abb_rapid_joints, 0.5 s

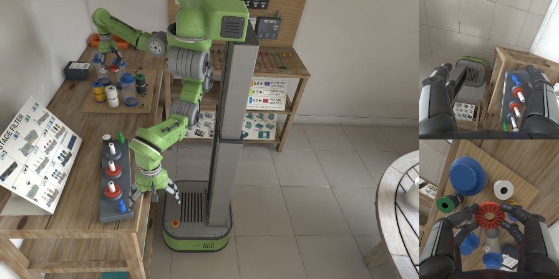R joints 19 -5 90 25 59 -147 6, 501 -340 225, -5 1 -100, 83 56 -3, 36, tips 19 -24 146, 18 28 146, -18 29 146, -18 -27 146. L joints 73 -43 96 65 105 165 -136, 180 510 222, 0 0 -100, 98 20 0, 126, tips 18 74 147, 18 -74 147, -18 -74 147, -18 74 147. Torso joints 831. Base. Camera 76 1009 965, -8 -73 -68, -100 4 8
T_ROB_R: MoveAbsJ [18.8,-5.4,89.7,25.2,59.2,-146.7,6.5], vmax, fine, tool0;
T_ROB_R: g_MoveTo 36.1;
T_ROB_R: Set_thumb [19.0,-24.3,146.1];
T_ROB_R: Set_index [18.4,27.8,145.8];
T_ROB_R: Set_middle [-18.4,28.7,146.2];
T_ROB_R: Set_ring [-18.4,-27.5,145.8];
T_ROB_L: MoveAbsJ [72.5,-42.8,95.8,65.2,105.0,164.8,-136.3], vmax, fine, tool0;
T_ROB_L: g_MoveTo 126.1;
T_ROB_L: Set_thumb [18.4,74.0,146.6];
T_ROB_L: Set_index [18.4,-74.1,146.5];
T_ROB_L: Set_middle [-18.4,-74.1,146.5];
T_ROB_L: Set_ring [-18.4,74.1,146.5];
Set_torso [831.0];
Set_base [0.0,0.0,0.0];

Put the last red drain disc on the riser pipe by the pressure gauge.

T_ROB_R: MoveAbsJ [3.6,-13.6,88.9,35.1,60.7,-147.3,20.4], vmax, fine, tool0;
T_ROB_R: g_MoveTo 21.0;
T_ROB_R: Set_thumb [18.1,-12.2,142.0];
T_ROB_R: Set_index [18.4,10.1,141.0];
T_ROB_R: Set_middle [-18.4,7.8,140.2];
T_ROB_R: Set_ring [-18.4,-11.4,140.9];
T_ROB_L: MoveAbsJ [72.6,-42.9,96.3,64.8,104.9,165.0,-136.5], vmax, fine, tool0;
Set_torso [829.6];
